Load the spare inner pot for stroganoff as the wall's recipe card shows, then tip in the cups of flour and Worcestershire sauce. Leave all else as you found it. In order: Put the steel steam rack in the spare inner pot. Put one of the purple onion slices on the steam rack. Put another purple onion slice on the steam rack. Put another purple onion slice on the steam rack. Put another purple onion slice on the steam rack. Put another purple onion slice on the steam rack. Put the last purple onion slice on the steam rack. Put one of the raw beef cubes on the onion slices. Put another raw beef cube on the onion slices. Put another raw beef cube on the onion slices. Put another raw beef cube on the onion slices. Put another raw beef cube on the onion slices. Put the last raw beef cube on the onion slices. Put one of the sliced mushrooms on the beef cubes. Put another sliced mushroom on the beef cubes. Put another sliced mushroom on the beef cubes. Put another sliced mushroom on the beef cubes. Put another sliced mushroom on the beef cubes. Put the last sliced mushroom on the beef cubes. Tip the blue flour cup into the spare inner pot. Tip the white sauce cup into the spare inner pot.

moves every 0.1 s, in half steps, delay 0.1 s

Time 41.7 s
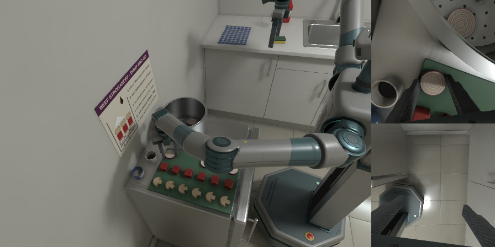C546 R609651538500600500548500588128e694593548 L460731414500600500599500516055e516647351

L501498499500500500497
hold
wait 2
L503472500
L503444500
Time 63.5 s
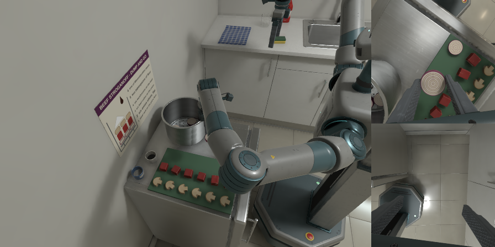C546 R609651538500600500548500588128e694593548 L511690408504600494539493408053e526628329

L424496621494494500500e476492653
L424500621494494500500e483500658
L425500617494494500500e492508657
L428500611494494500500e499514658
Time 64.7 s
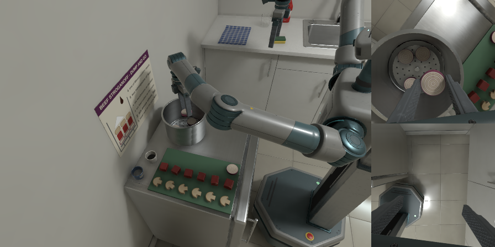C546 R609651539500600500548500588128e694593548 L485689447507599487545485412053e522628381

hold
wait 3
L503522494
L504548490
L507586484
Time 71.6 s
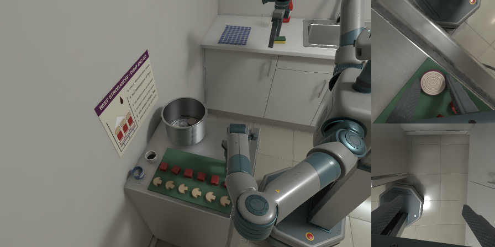C546 R609651538500600500548500588128e694593548 L536731387500600500549500413055e533649304

hold
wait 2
L503476500
L500448503e503474503
L491414516501500501500e502456510
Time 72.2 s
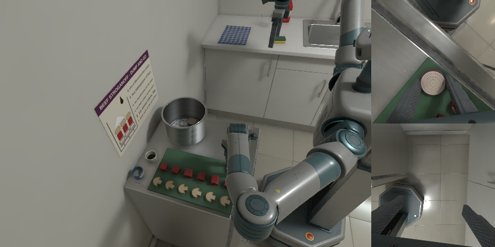C546 R609651538500600500548500588128e694593548 L536729387500600500549500413053e533649304

L478394532e495446523
L463388551503502503500e488442539
L452390565504502501500e483440553
L444396577506502503500
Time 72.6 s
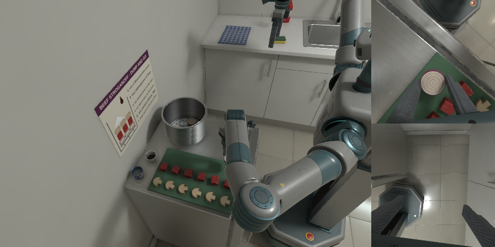C546 R609651538500600500548500588128e694593548 L531712393499600501549502413053e533641306

L440402584506502503500
L435414590506502503500
L429424595504502504500
L425440603506502503500e474462597
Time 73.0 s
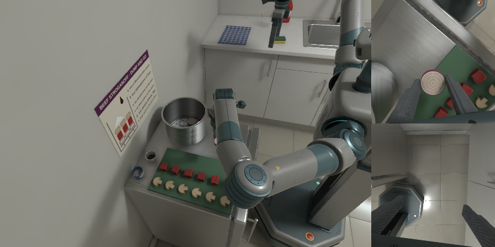C546 R609651538500600500548500588128e694593548 L520697407498600504548504412053e529632317

L421454607504502504500
L418470610507502504500
L415482613
L415492613506502505500e478498614
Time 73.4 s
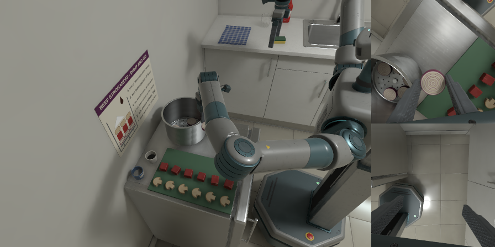C546 R609651538500600500548500588128e694593548 L507689424497600507546507412053e524627334

L414498614506502505500e482502618
L415500613507502507500e485506621
L415500613e491512621
L417498611506500505500
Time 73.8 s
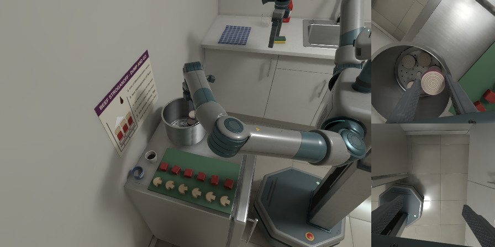C546 R609651539500600500548500588128e694593548 L492689444496599509545510411053e521627353

L421500604506500505500
L433500588506500505500
L449502565
L468500536
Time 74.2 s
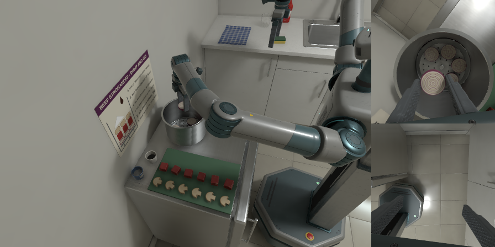C546 R609651539500600500548500588128e694593548 L479689460494599512545513412053e520629374

hold
hold
hold
L500498497501500501500
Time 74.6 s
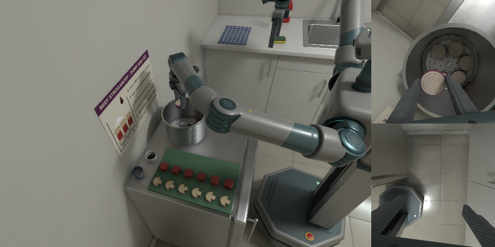C546 R609651539500600500548500588128e694593548 L477689464493599512545514412053e521630380

hold
L500510500
L500532503
L497566506
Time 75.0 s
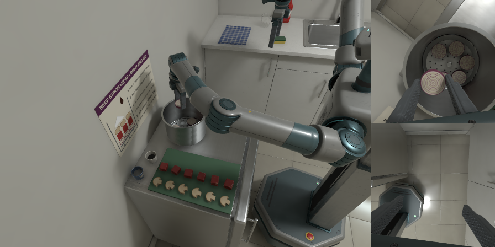C546 R609651539500600500548500588128e694593548 L476689464493599513545515412053e520630380

L495598511
L490622513
L491632516e488570524
L492628514e491568524
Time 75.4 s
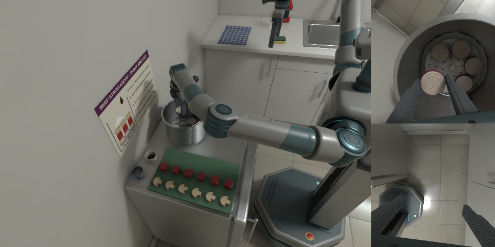C546 R609651539500600500548500588128e694593548 L475706466493599513545515412053e519638381

L493612513e495560523
L496586510
L497562506
L499536501
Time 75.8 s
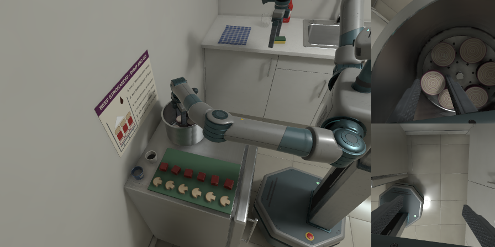C546 R609651539500600500548500588128e694593548 L474723468493599513545514412053e517648384

L500518500
L501504499501500501509
L501500499
hold
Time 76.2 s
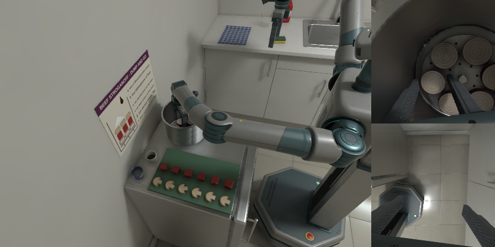C546 R609651539500600500548500588128e694593548 L474728469493599513545515412062e517651385

hold
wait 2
L503476494
L504450493
L505414489
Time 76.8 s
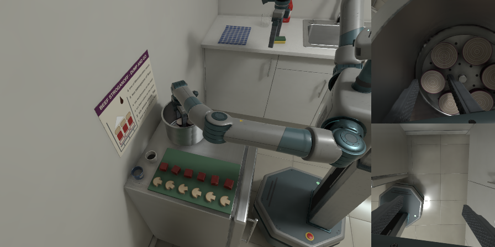C546 R609651539500600500548500588128e694593548 L474727469493599513545515412062e517650384

L509390484
L512372481
L512366478
L509366470499494499500
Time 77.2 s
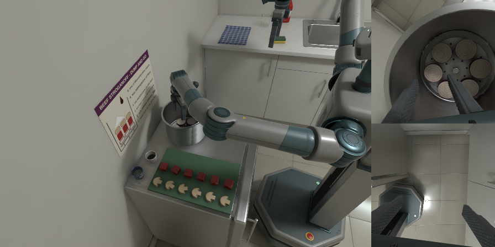C546 R609651539500600500548500588128e694593548 L475709467492599514545516412062e518642381

L503372459499488499500
L490400430498478496500e509446464
L476432403498472493497
L463468379497466492500
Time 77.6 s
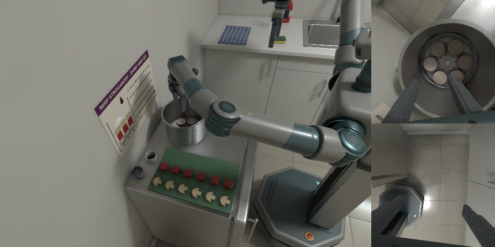C546 R609651539500600500548500588128e694593548 L475689459492599512551514415062e520631377

L458494370497464492500
L454512368496464493497
L455524370494464495500
L455534373493464493497
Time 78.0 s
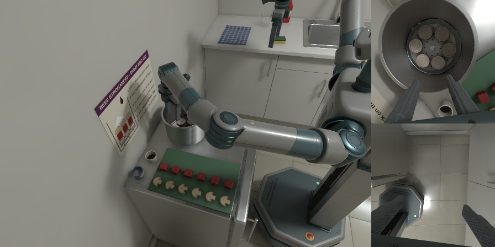C546 R609651538500600500548500588128e694593548 L468688438495599510568511428056e519630363

L458546375493462493500
L460558382494462495497e497528442
L461570386494462495500e498534443
L464578392496464496497e496538449
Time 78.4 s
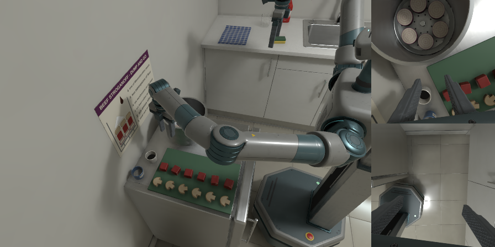C546 R609651538500600500548500588128e694593548 L461696418497600505582506444050e519634351

L466584396494464495500e499542455
L469586402494466497500
L471586412494466497500
L480576434496476499500
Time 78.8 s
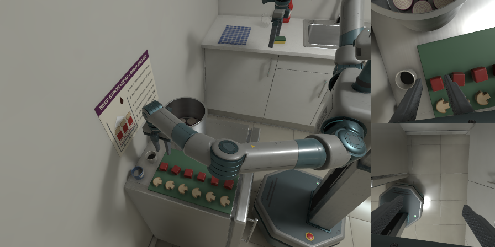C546 R609651538500600500548500588128e694593548 L455711401499600502592502462047e519640343

L488562461499486499500
L495538482
L501518493
hold
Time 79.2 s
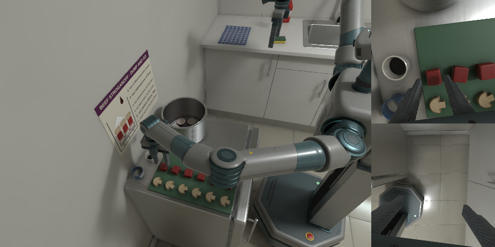C546 R609651538500600500548500588128e694593548 L453720394500600501595500470047e518646339

L503498500499500501500
hold
hold
L503516500500498500500
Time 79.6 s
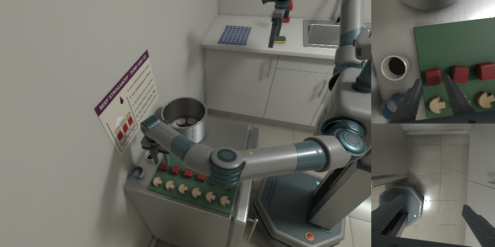C546 R609651538500600500548500588128e694593548 L453721394500600500595501470047e518646339

L503532500500496500500
L504544498500494500500
L504540498
L504526498
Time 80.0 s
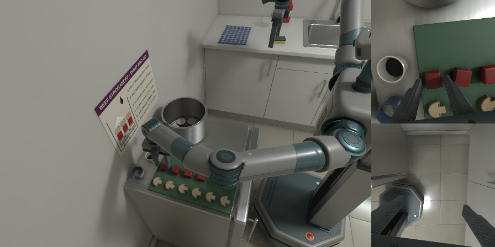C546 R609651538500600500548500588128e694593548 L453725394500600500596500472047e518648339

L503512500
L503502500
hold
L503498500500500500497
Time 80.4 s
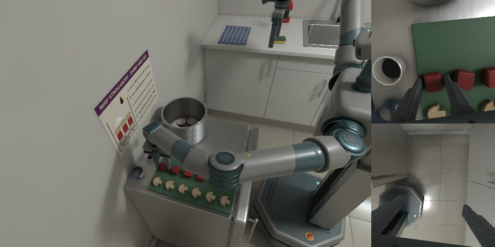C546 R609651538500600500548500588128e694593548 L453729394500600500596500473047e518650339

L503498500500500500496
L503498500500500500497
hold
L501498499500500500497
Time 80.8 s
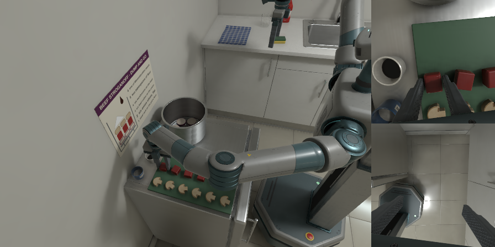C546 R609651538500600500548500588128e694593548 L453729394500600500596500473041e518650339

hold
L501498499500500500497
hold
L503498500500500500497
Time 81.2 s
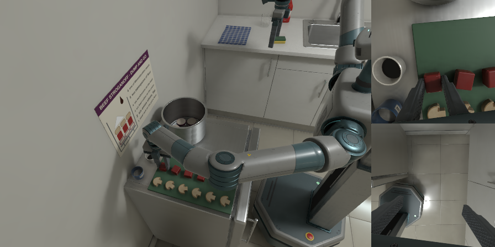C546 R609651538500600500548500588128e694593548 L453729394500600500596500473036e518650339

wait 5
L503498500
hold
hold
L503474500
L504448501
L506414511
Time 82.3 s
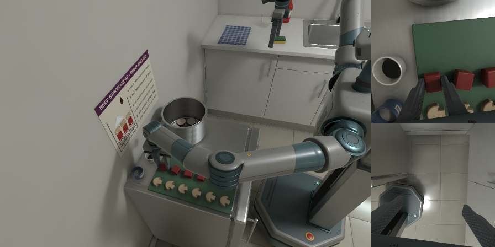C546 R609651538500600500548500588128e694593548 L453728394500600500596500473035e518649339

L509392522e502446527
L512380542e503442541
L517378558e503442552
L520382569e503446564
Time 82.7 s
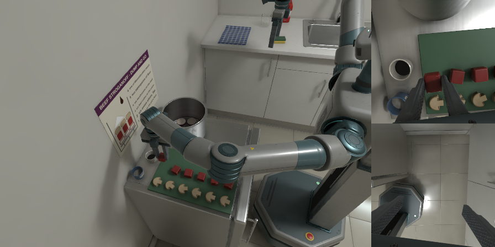C546 R609651538500600500548500588128e694593548 L454710399500600500596500473035e518642341

L520386574
L525400587
L530418600
L533446614
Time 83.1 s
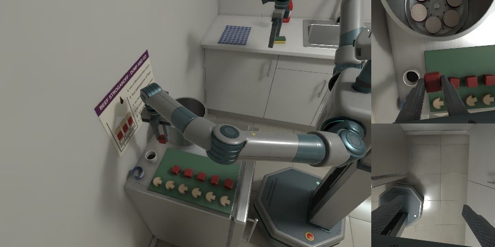C546 R609651538500600500548500588128e694593548 L457694410500600500596500473035e519633351

L535470624
L535488629
L536496631
L536498628
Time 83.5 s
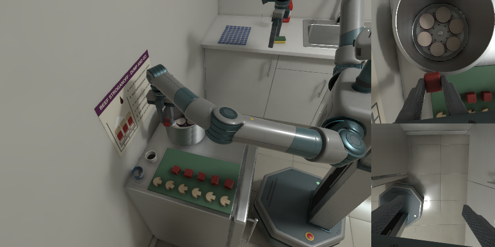C546 R609651539500600500548500588128e694593548 L462687433500600500596500473035e520629368

L535498621
L530498600
L522498576
L514498543
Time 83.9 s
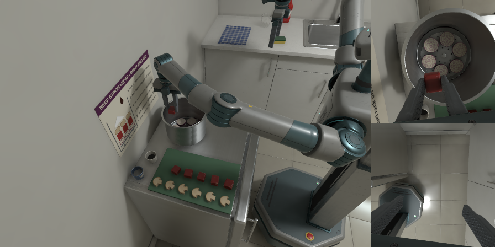C546 R609651539500600500548500588128e694593548 L467687452500600500596500473035e522630386

hold
hold
hold
hold
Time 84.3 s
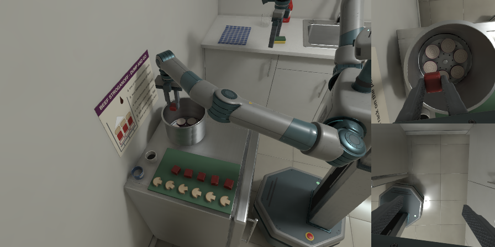C546 R609651539500600500548500588128e694593548 L468687457500600500596500473035e523631392

hold
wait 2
L500498494
hold
hold
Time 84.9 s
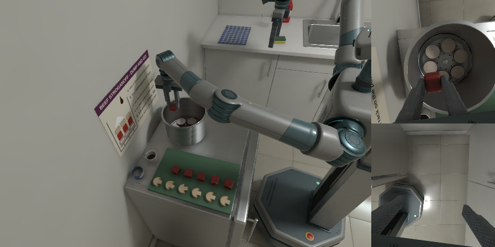C546 R609651539500600500548500588128e694593548 L468687457500600500596500473035e523631392

hold
hold
L501520499
L500546497
L497582497e487538496
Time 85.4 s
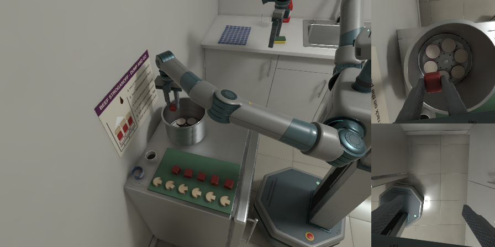C546 R609651539500600500548500588128e694593548 L468688456500600500596500473035e523631391

L493606496
L493622496
L493626496
L496614496
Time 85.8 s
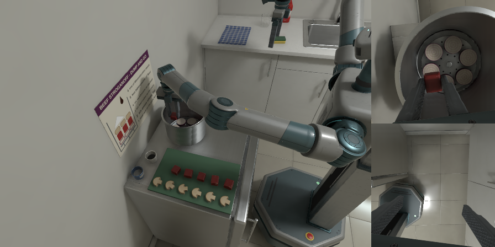C546 R609651539500600500548500588128e694593548 L467706456500600500596500473035e521638390

L496594496
L499568499
L499546499
L500524497
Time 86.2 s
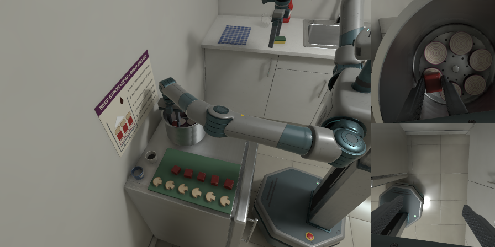C546 R609651539500600500548500588128e694593548 L466722456500600500596500473035e519647389

L501510499500500500508
hold
hold
hold
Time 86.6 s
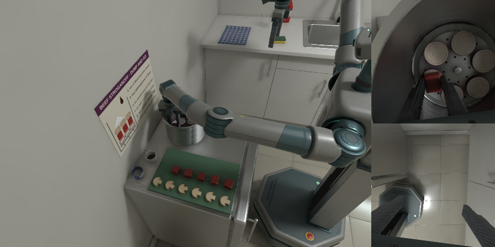C546 R609651539500600500548500588128e694593548 L466724456500600500596500473035e518649389

hold
hold
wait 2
L503476497
L504452498
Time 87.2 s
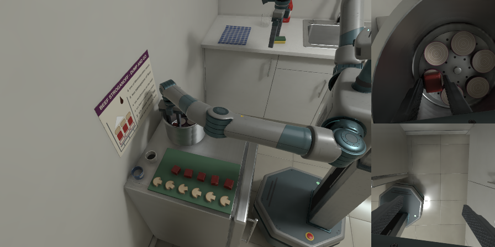C546 R609651539500600500548500588128e694593548 L466724456500600500596500473043e518649389

L507418498
L508394497
L511376497
L513368493
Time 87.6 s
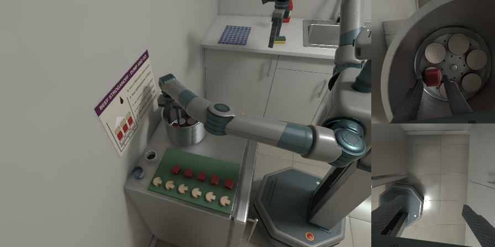C546 R609651539500600500548500588128e694593548 L466714457500600500596500473043e519643389

L515372478
L517382456e512434467
L520418420500498500500
L525452392500498500506
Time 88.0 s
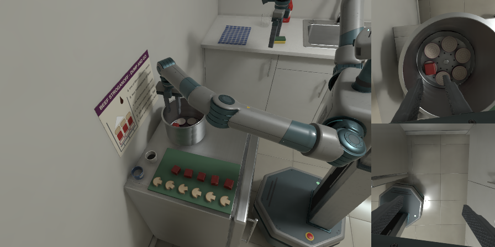C546 R609651539500600500548500588128e694593548 L468693454500600500596500473043e521632387

L526486373
L527504366
L527518366
L527528369
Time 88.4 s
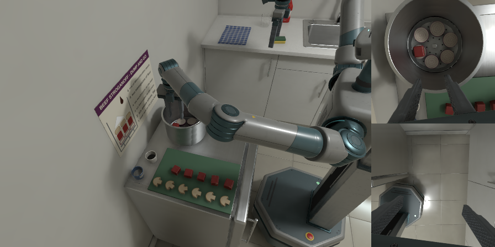C546 R609651538500600500548500588128e694593548 L472687436499600500596501473049e520627365

L528540372e508518372
L526550373
L526560379500498497500
L525568386
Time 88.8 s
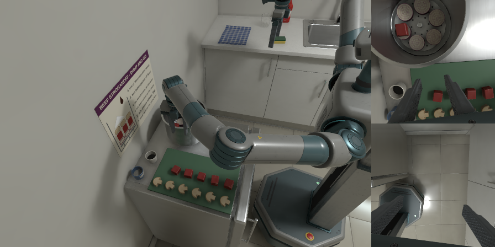C546 R609651538500600500548500588128e694593548 L477693415499600500596501473049e522629341

L524578390
L521582396
L521584402
L520582412
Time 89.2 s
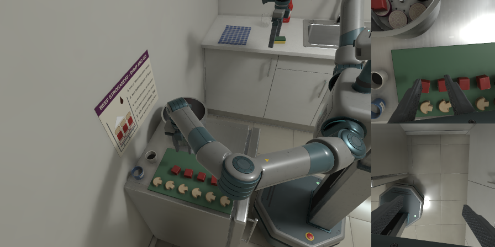C546 R609651538500600500548500588128e694593548 L481706396500600500597500474049e525636323

L517574436e517536447
L509560462e508522474
L504538484
hold
